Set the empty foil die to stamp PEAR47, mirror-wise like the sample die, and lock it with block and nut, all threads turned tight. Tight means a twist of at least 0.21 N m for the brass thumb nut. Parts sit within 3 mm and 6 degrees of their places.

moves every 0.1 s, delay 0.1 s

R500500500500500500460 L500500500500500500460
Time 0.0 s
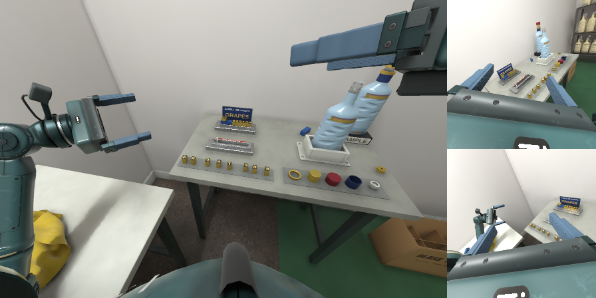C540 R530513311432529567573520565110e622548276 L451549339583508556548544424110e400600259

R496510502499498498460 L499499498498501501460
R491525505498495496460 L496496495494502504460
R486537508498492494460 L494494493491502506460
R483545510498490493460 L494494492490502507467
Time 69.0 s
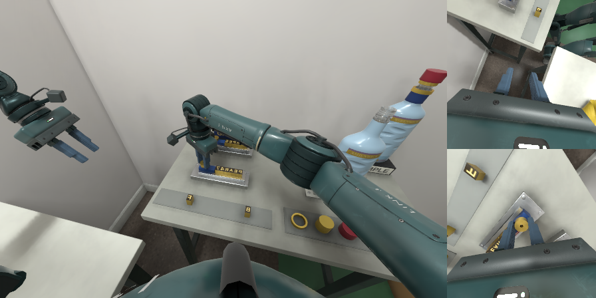C540 R482605352500600500440500580027e541554306 L408579334550587496492500400036e372553264

R500501499500555500500
R500501498500555500500
R500501498500555500500
R500501498500555500500
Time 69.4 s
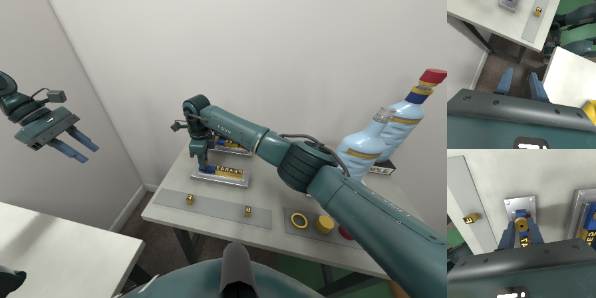C540 R482605352500600500520500598027e540556305 L408579334550587496492500400036e372553264

R500501498500555500500
R500501497500554499500e497508497
R500501497500555499500
R500501497500555499500e499502499
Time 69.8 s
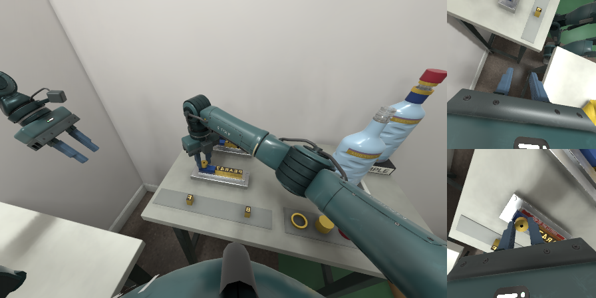C540 R482605352500600501586500551027e539559305 L408579334550587496492500400036e372553264

R500501497500555500500
R499501497499555500500
R499501497499555500500e499500500
R500501499500555500500
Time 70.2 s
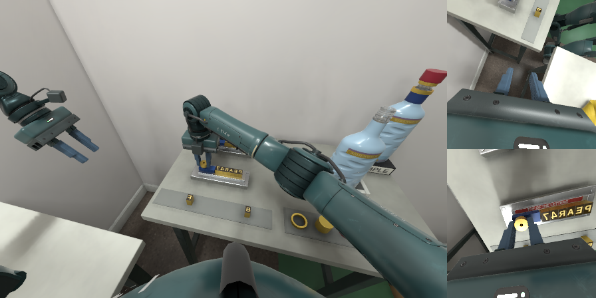C540 R482605352500600501595501470026e539560304 L408579334550587496492500400036e372553264

R500501499500555500500
R500501499500555500500e500499501
R500501498500555500500
R500501498500555499500
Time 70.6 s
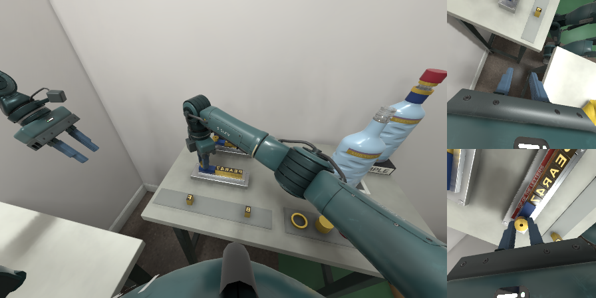C540 R482605352499600500542501409025e539559304 L408579334550587496492500400036e372553264

R500501498500555499500
R500501498500551500500
R500501497500532500500
R500501497500511500500
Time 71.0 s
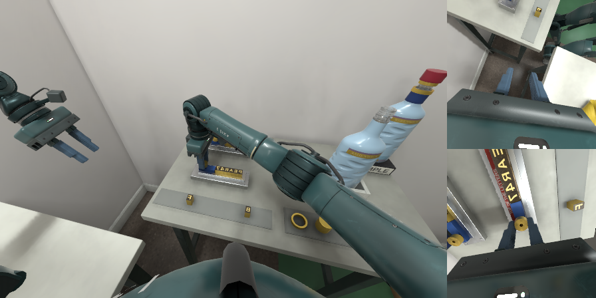C540 R482605352499600501468500405025e538561304 L408579334550587496492500400036e372553264

hold
hold
R500500500500500500500
hold
hold
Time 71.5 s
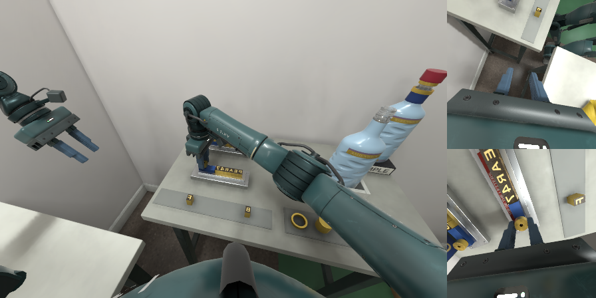C540 R482605353499600501463501407025e538561304 L408579334550587496492500400036e372553264

hold
R500500498499476499510
R500501497499453499500
R500500499500445500500
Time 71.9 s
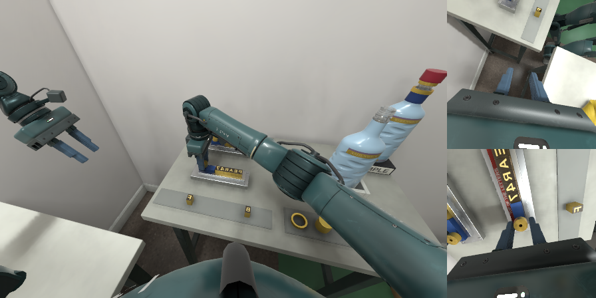C540 R481605352500600500487500401035e538561304 L408579334550587496492500400036e372553264

R501500500500445501500
R500500500499445500500
R500500501499446500500
R500499501500446500500
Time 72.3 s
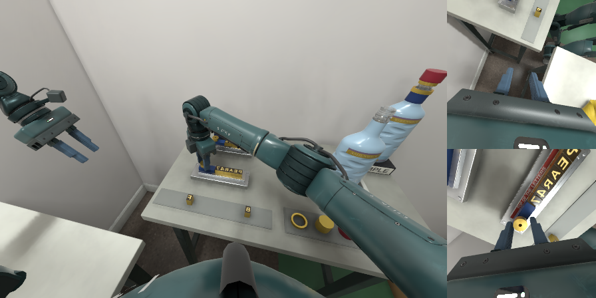C540 R482605352500600500565500424035e540558305 L408579334550587496492500400036e372553264

R501500501500445500500
R500500500500445500500
R500500500499445501500
R500500500499444501500e500499501
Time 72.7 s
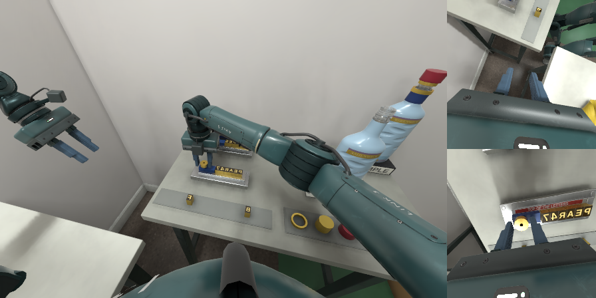C540 R482606352500600500600500496035e541556306 L408579334550587496492500400036e372553264

R500500500500445500500
R500500500500445500500
R500499500500445500500
R500499500500445500500
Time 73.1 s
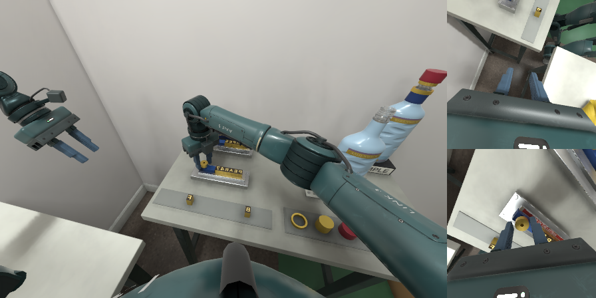C540 R482605352500600500569500572035e541555306 L408579334550587496492500400036e372553264

R500500500500445500500
R500500501499446500500
R500500500499446500500
R500500500500445500500
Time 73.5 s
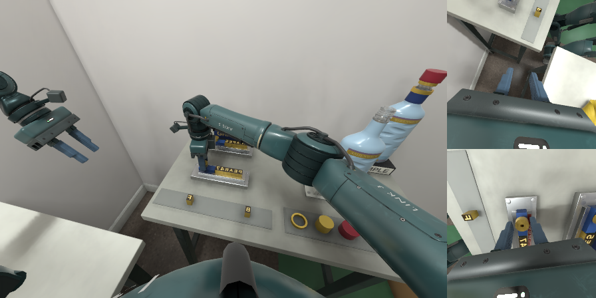C540 R482605352500600500494500600035e542552307 L408579334550587496492500400036e372553264

R500500500500445500500
R500500500499445500500
R500500500499445500500
R500500500500445500500e501501500
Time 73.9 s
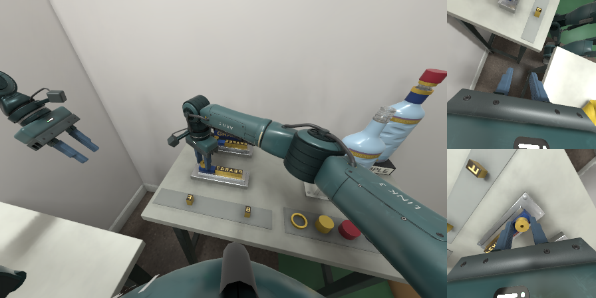C540 R482606352500600500421500562035e542551307 L408579334550587496492500400036e372553264

R500500500500446500500
R500500500499446500500
R500499501499452500484
R500500500500491500500
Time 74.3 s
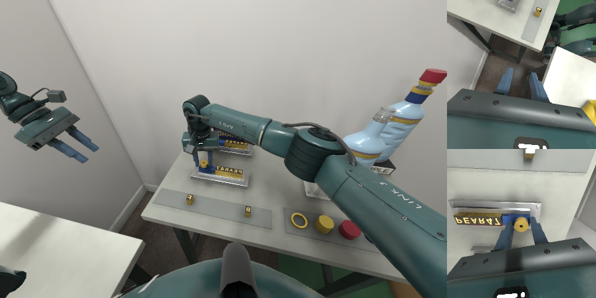C540 R482605352500600500401500486035e542550307 L408579334550587496492500400036e372553264

R500500500501532500500
R499500500500552500500
R500500500500555500500
R500500500501555500500
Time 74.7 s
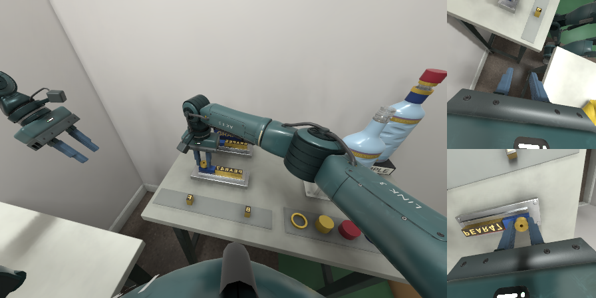C540 R482605352500600500405500530027e542550307 L408579334550587496492500400036e372553264

R500500499501556500490
R500501499500555500500e499506499
R500501499500554500500
R500501499500555500500
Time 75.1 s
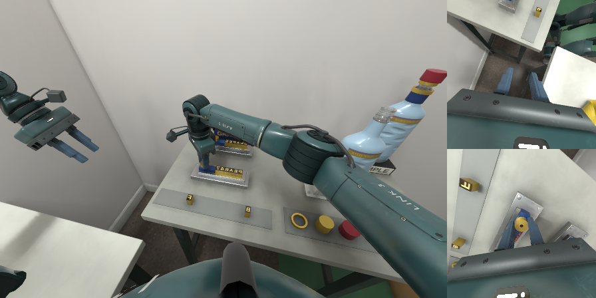C540 R482605352500600500458500591027e542551307 L408579334550587496492500400036e372553264

R500501499501555500500
R500501499501555500500
R500501498500555500500
R500501498500555500500e500508498
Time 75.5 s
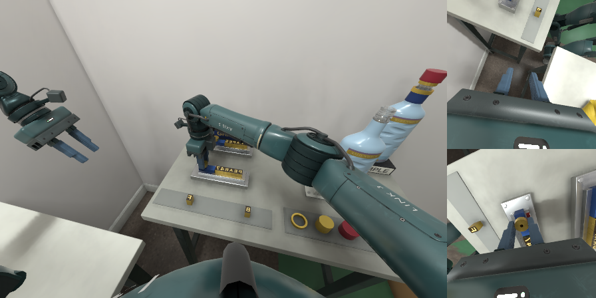C540 R482605352500600500540500592027e541553307 L408579334550587496492500400036e372553264

R500501498500555500500
R500501498500555500500
R500501498500555500500
R500501497500554500500
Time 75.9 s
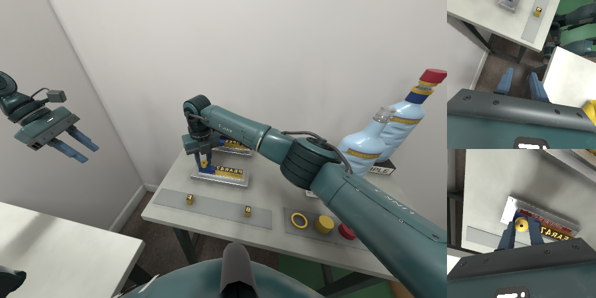C540 R482605352499600501595500532027e541555306 L408579334550587496492500400036e372553264

R500501497499554500500
R499501497499555500500
R499501497499555500500
R499501497499554500500e496508497
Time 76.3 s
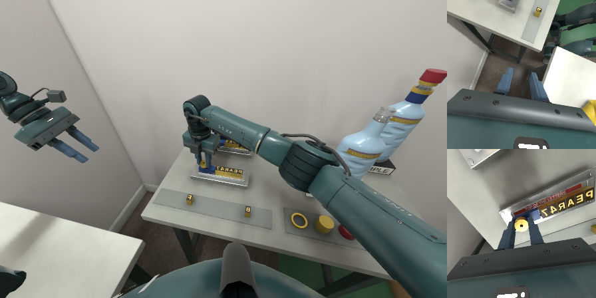C540 R482605352500600501587501451027e541556306 L408579334550587496492500400036e372553264

R499501497499554500500
R499501497500555500500
R499501497500555500500
R499501497500554500500
